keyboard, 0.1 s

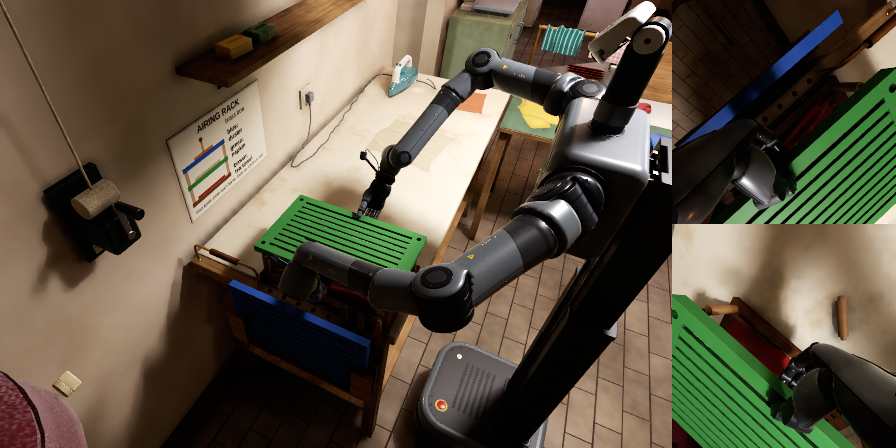R 74 891 965, -49 20 -85, -1 97 24, 17, tips 17 29 123, 25 64 124, 6 61 125, -14 60 121. L -38 889 752, 42 25 87, 22 -96 18, 17, tips 17 -31 123, 25 -66 124, 6 -63 125, -14 -62 121. Base. Camera 1885, 0 69 73, 100 0 0

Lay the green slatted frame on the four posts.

R> f4 x15 L> f3 w1 x15
